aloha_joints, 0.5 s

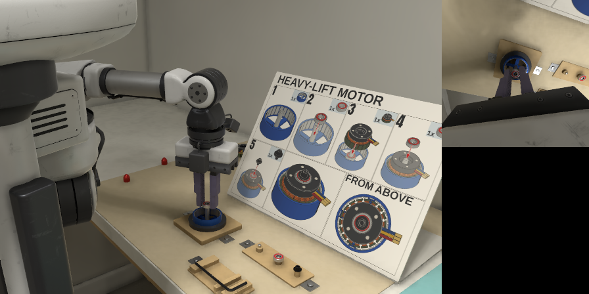R joints -65 101 76 139 73 91 90, 543 -35 920, 0 0 -100, 25 -97 0, 18. Torso joints 571. Base. Camera -76 -526 1332, 75 56 -36, 59 -80 0
[-1.138, 1.755, 1.326, 2.426, 1.266, 1.585, 1.575, 0.16, 0.571, 0.000, 0.000, 0.000]

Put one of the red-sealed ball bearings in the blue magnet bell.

[-1.135, 1.749, 1.345, 2.433, 1.283, 1.575, 1.568, 0.00, 0.571, 0.000, 0.000, 0.000]
